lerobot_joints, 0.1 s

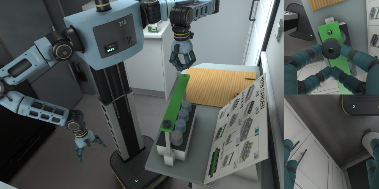R joints -10 83 -50 128 -141 52 149, 212 -320 -6, 0 0 -100, 0 100 0, 112, tips 19 -66 131, 19 66 131, -19 66 131, -19 -66 131. L joints 90 56 -80 132 -84 98 92, 349 164 301, 0 1 -100, 96 27 0, 21, tips 19 18 129, 19 -20 131, -19 -4 126, -19 5 126. Torso joints 906. Base. Camera 874 -361 761, -68 39 -62, 58 80 -14
{"right_j1.pos": -10.1, "right_j2.pos": 83.2, "right_j3.pos": -50.1, "right_j4.pos": 127.7, "right_j5.pos": -141.4, "right_j6.pos": 52.4, "right_j7.pos": 149.0, "right_grip.pos": 100, "right_thumb_x.pos": 18.6, "right_thumb_y.pos": -65.9, "right_thumb_z.pos": 131.2, "right_index_x.pos": 18.6, "right_index_y.pos": 65.7, "right_index_z.pos": 131.2, "right_middle_x.pos": -18.6, "right_middle_y.pos": 65.7, "right_middle_z.pos": 131.2, "right_ring_x.pos": -18.6, "right_ring_y.pos": -65.7, "right_ring_z.pos": 131.2, "left_j1.pos": 89.8, "left_j2.pos": 56.4, "left_j3.pos": -79.8, "left_j4.pos": 131.8, "left_j5.pos": -83.7, "left_j6.pos": 97.9, "left_j7.pos": 91.7, "left_grip.pos": 19, "left_thumb_x.pos": 18.5, "left_thumb_y.pos": 18.1, "left_thumb_z.pos": 129.4, "left_index_x.pos": 18.6, "left_index_y.pos": -19.6, "left_index_z.pos": 130.8, "left_middle_x.pos": -18.6, "left_middle_y.pos": -4.4, "left_middle_z.pos": 125.8, "left_ring_x.pos": -18.6, "left_ring_y.pos": 4.8, "left_ring_z.pos": 126.0, "t1.pos": 906.2, "forward.pos": 0.0, "left.pos": 0.0, "turn_left.pos": 0.0}

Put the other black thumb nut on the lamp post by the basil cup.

{"right_j1.pos": -10.1, "right_j2.pos": 83.2, "right_j3.pos": -50.1, "right_j4.pos": 127.7, "right_j5.pos": -141.4, "right_j6.pos": 52.4, "right_j7.pos": 149.0, "right_grip.pos": 100, "right_thumb_x.pos": 18.6, "right_thumb_y.pos": -65.8, "right_thumb_z.pos": 131.2, "right_index_x.pos": 18.6, "right_index_y.pos": 65.7, "right_index_z.pos": 131.2, "right_middle_x.pos": -18.6, "right_middle_y.pos": 65.7, "right_middle_z.pos": 131.2, "right_ring_x.pos": -18.6, "right_ring_y.pos": -65.7, "right_ring_z.pos": 131.2, "left_j1.pos": 89.1, "left_j2.pos": 56.0, "left_j3.pos": -80.4, "left_j4.pos": 132.6, "left_j5.pos": -84.6, "left_j6.pos": 97.2, "left_j7.pos": 94.6, "left_grip.pos": 6, "left_thumb_x.pos": 18.5, "left_thumb_y.pos": -14.3, "left_thumb_z.pos": 112.1, "left_index_x.pos": 18.6, "left_index_y.pos": 29.2, "left_index_z.pos": 91.8, "left_middle_x.pos": -18.6, "left_middle_y.pos": 27.7, "left_middle_z.pos": 96.7, "left_ring_x.pos": -18.6, "left_ring_y.pos": -27.7, "left_ring_z.pos": 96.7, "t1.pos": 906.2, "forward.pos": 0.0, "left.pos": 0.0, "turn_left.pos": 0.0}
